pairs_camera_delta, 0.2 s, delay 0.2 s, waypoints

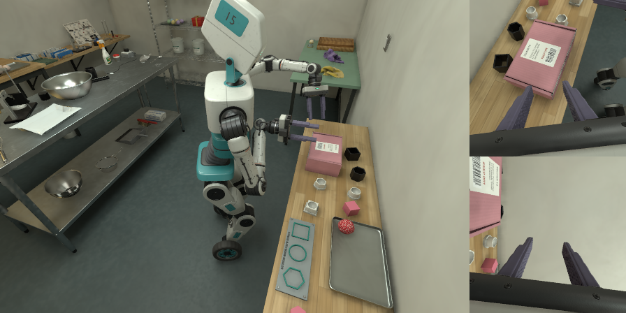R 369 -107 1059, 93 18 -30, -6 -77 -64, 60. L 453 -216 1273, 10 99 10, -99 11 -9, 60. Base. Camera 852, -3 -76 -65

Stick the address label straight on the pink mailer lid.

done
